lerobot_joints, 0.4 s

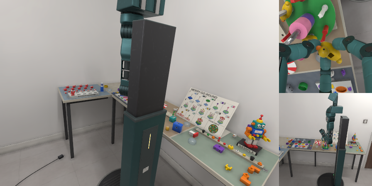R joints 59 -7 124 -44 -100 -112, 149 -280 985, -1 -11 -99, 77 63 -8, 21, tips 0 -17 151, 18 10 152, -16 9 151. Torso joints 831. Base. Camera -635 488 1391, 73 -60 -32, -61 -79 9
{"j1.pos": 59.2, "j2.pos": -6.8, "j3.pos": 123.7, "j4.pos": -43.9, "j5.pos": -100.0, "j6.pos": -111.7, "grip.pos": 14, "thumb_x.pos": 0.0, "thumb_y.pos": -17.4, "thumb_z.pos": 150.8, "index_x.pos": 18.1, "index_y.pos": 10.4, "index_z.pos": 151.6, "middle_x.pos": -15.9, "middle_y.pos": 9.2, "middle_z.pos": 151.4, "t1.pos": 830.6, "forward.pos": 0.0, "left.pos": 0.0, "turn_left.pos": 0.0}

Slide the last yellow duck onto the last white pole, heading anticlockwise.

{"j1.pos": 67.7, "j2.pos": -5.6, "j3.pos": 121.5, "j4.pos": -46.6, "j5.pos": -104.2, "j6.pos": -106.3, "grip.pos": 4, "thumb_x.pos": 0.0, "thumb_y.pos": -11.4, "thumb_z.pos": 148.5, "index_x.pos": 3.1, "index_y.pos": 4.4, "index_z.pos": 144.6, "middle_x.pos": -2.0, "middle_y.pos": 4.2, "middle_z.pos": 144.4, "t1.pos": 830.6, "forward.pos": 0.1, "left.pos": 0.0, "turn_left.pos": 0.0}
